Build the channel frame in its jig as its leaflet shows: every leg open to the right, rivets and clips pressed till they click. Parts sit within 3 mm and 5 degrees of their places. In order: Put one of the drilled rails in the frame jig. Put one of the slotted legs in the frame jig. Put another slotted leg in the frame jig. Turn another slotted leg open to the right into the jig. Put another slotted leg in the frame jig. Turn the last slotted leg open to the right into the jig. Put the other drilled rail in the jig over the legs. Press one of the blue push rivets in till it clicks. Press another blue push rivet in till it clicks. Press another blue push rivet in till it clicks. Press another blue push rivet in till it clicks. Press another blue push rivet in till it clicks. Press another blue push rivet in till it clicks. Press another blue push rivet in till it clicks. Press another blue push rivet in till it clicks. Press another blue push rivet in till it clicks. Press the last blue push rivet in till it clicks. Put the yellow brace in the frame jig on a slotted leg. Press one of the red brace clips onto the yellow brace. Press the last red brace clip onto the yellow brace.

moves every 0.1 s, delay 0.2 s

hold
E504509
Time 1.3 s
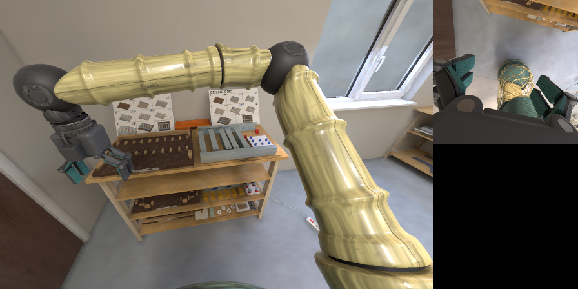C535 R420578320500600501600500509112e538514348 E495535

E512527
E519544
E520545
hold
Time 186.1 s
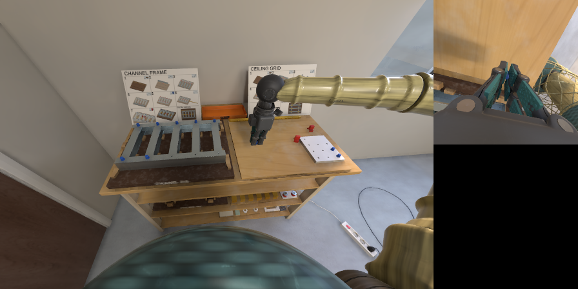C546 R534611361501600501510501401006e646540319 E500546

R433497489e447486539
R433497489e444486536
R433497490e442488534
R433497490
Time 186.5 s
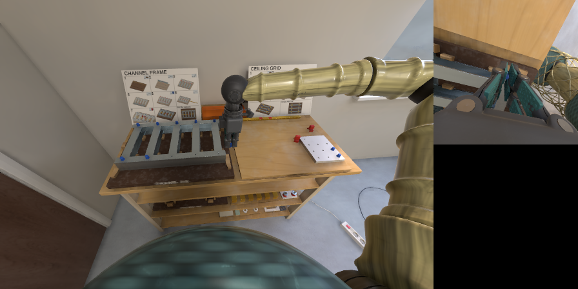C546 R505610356501600501510501401006e622533336 E500546

R433497490
R433498489
R435497489
R439497491e442498516
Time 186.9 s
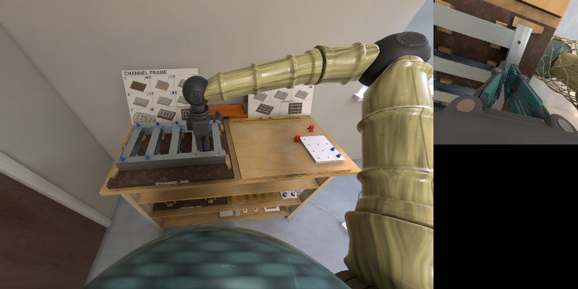C546 R476609352501600500510500401006e595528348 E500546

R449499492
R460501494
R473504496
R484506497
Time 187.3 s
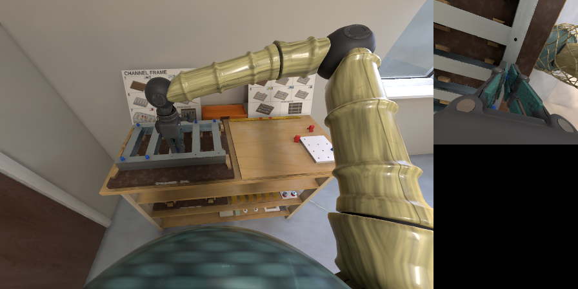C546 R454609348501600501510501401006e572527353 E500546

R493504500
R498501500
hold
hold
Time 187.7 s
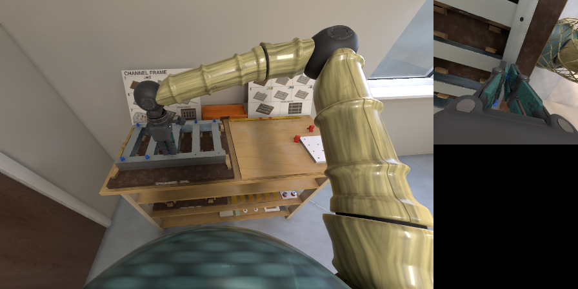C546 R450611347500600501510501401006e568528354 E500546

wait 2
R500500500
R501501500
hold
R500500500
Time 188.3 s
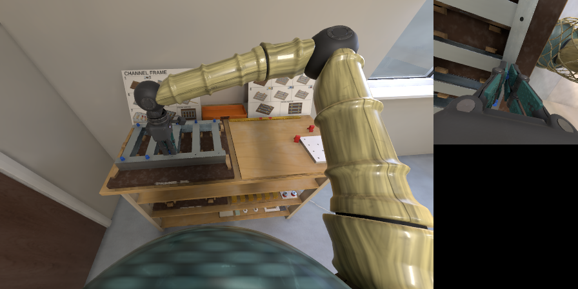C546 R450611347500600501510501401006e568528354 E500546

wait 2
R500501500
R500503500
R499505500
R499506500
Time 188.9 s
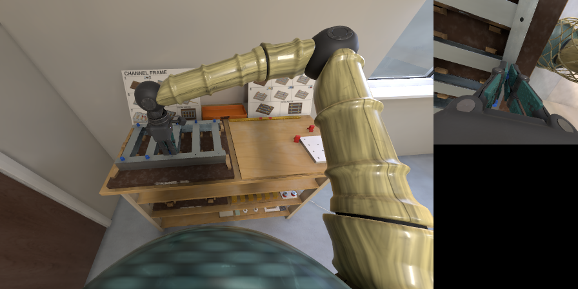C546 R450611347500600501510501401006e568528354 E500546

R499506500
R500505500500501501500
R500505501
R500506501
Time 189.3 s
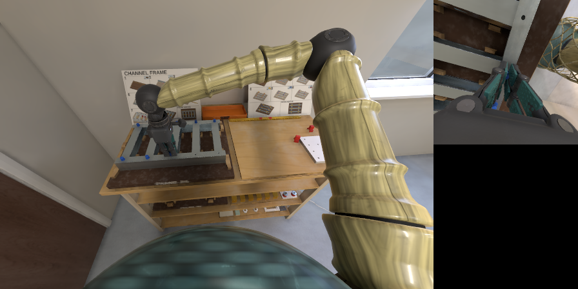C546 R450614347500600501510501401006e568529355 E500546

R500506500
R500506500
R500506500
R500509500
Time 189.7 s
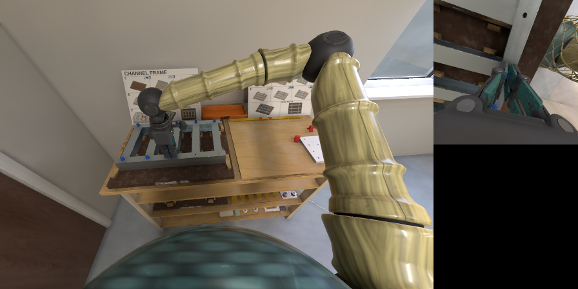C546 R450616347499600501510501400006e568530355 E500546

R500511500
R500509500
R500506500
R500504500
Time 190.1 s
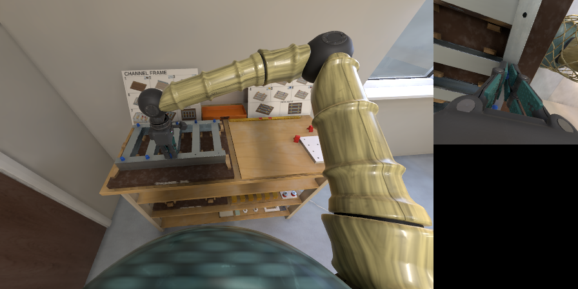C546 R450616348499600501510501400006e568530355 E500546

R500501500
R500500500
hold
hold
R500500500500500500519
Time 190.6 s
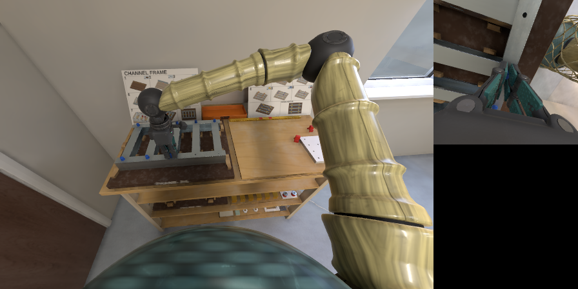C546 R450616347499600501510501400006e568530355 E500546

hold
hold
hold
R499499500
hold
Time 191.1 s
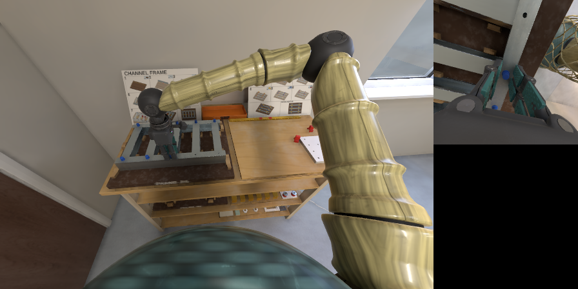C546 R450616347499600501510501400025e568530355 E500546

R500495500
R502486500
R510480501
R525481502
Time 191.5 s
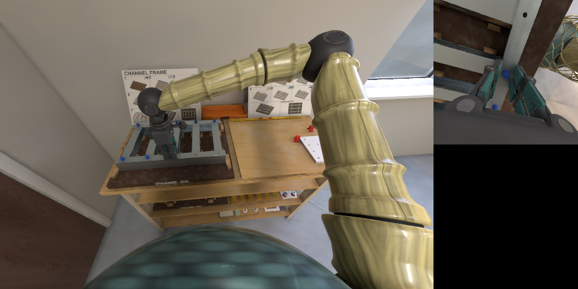C546 R450614347499600501510501400025e569529354 E500546

R542487504
R557493506e557504488
R564497507
R566500507
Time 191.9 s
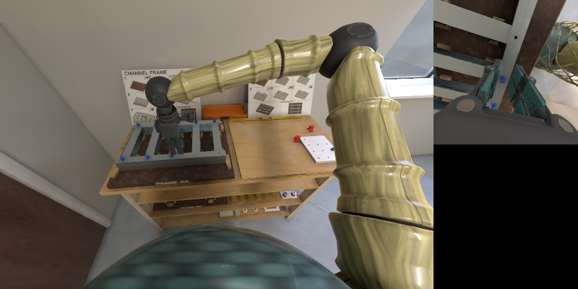C546 R464607349499600501510501400025e587527350 E500546

R566500507
R567500507e563510471
R567500507e562513468
R567500507e559515465
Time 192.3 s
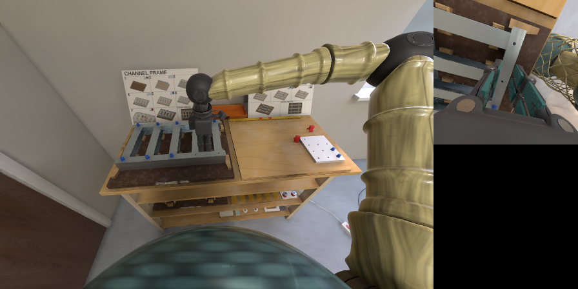C546 R493607352498600501510501400025e616531339 E500546

R567500507e556515461
R567500507e553516458
R567500508e550517456
R567500508e545518455
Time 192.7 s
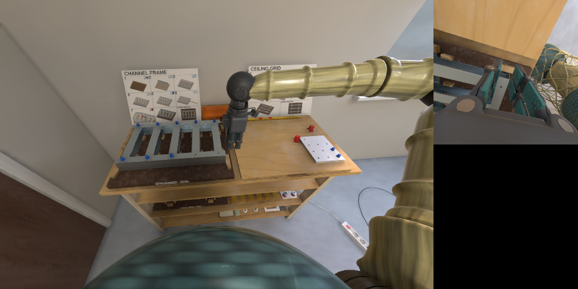C546 R522607355498600501510501400025e642538321 E500546

R566501507e542520454
R566500507e538520453
R567500508e534520453
R567500508e530521454
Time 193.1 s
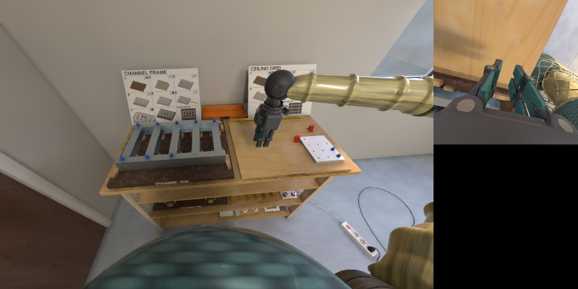C546 R551607359498600501510501400025e662547300 E500546

R567500507e525520456
R567500507e522520457
R567500508e517519462
R566500508e515518464
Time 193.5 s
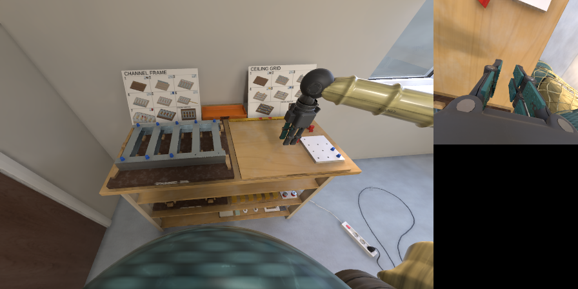C546 R581607362499600501510501400025e674556280 E500546

R566500508e512517467
R567501507
R565505507
R561512507
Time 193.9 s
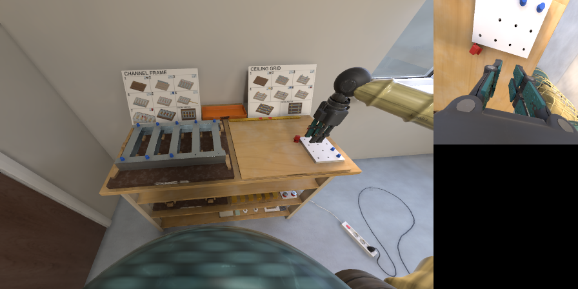C546 R610607366499600501510501400025e680564264 E500546

R551519507
R537525505
R522526503
R510522502
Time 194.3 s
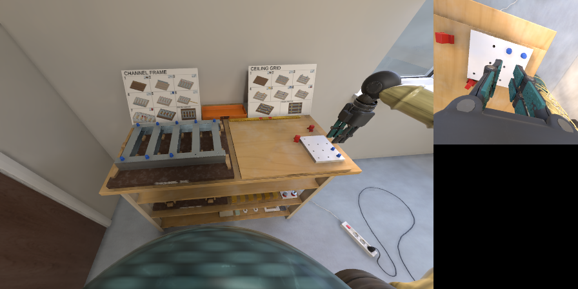C546 R635613368499600501509501400025e682569256 E500546

R502514501
R499506500
hold
hold
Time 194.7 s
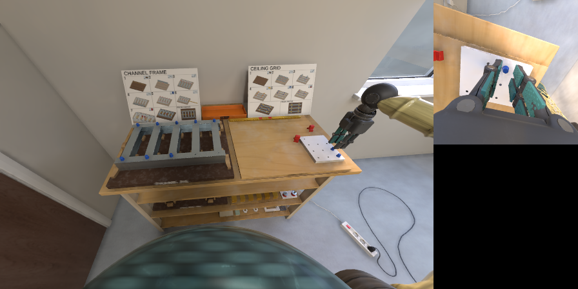C546 R639622369500600501510501400025e682570255 E500546

R500499500
R500502500
R499508500
R499513500
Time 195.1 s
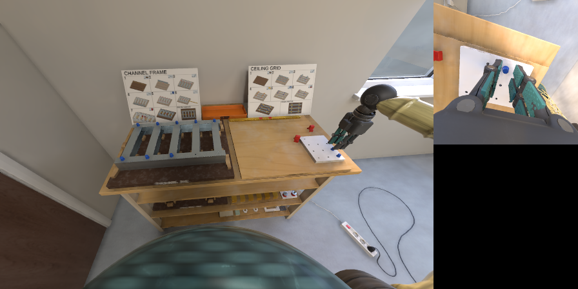C546 R639622369500600501510501400025e682570255 E500546

R499514500500499499500
R499511500
R499504500501500500500
hold
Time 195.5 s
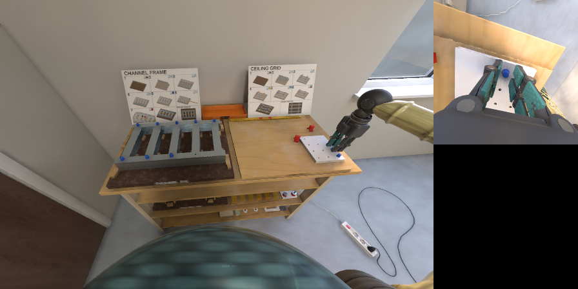C546 R639627369501600501510501401025e682571256 E500546

hold
R499500500500500500475
hold
hold
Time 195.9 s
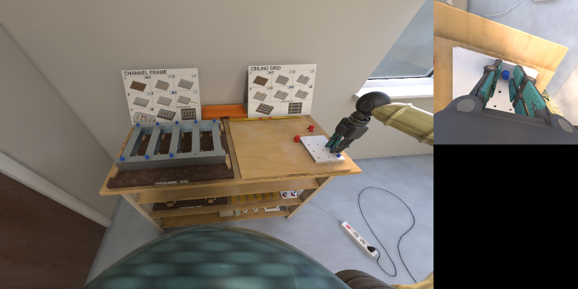C546 R639628369500600501510501401025e682571255 E500546

hold
hold
hold
hold
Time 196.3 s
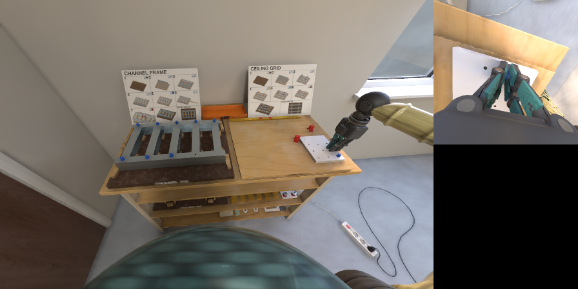C546 R639628369500600501510501401007e682571255 E500546

hold
hold
hold
hold
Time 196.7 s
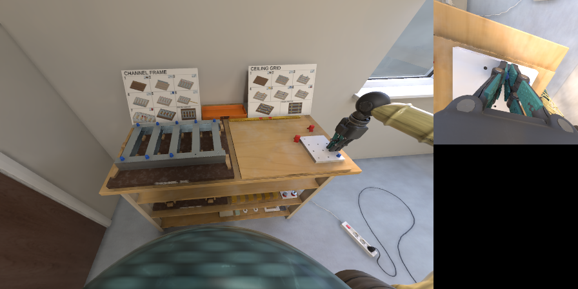C546 R639628369500600501510501401006e682571255 E500546

R499499499
hold
R499499500
hold
R499498500
R499489500
R498479500
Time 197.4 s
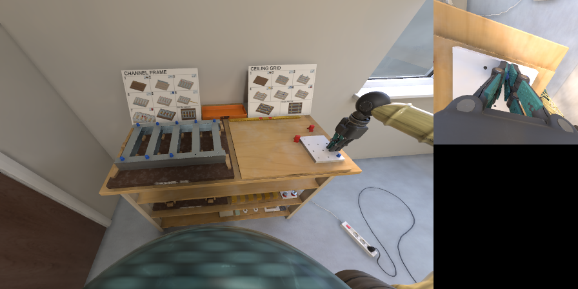C546 R639628369500600501510501401006e682571255 E500546

R487477498
R474481496
R457486496
R443490495
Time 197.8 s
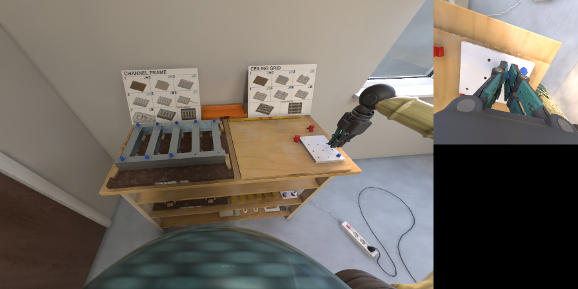C546 R633619368500600502510502401006e681569257 E500546

R435493493499500500500e494489526
R432495492
R432497492
R432496493
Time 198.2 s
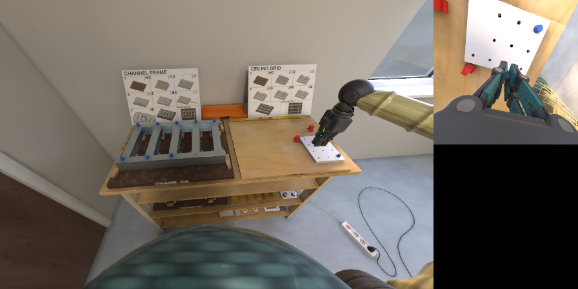C546 R607616365501600501510501401006e679564268 E500546

R431495493
R431495493e479480544
R432496492e475481546
R432496492e471481548
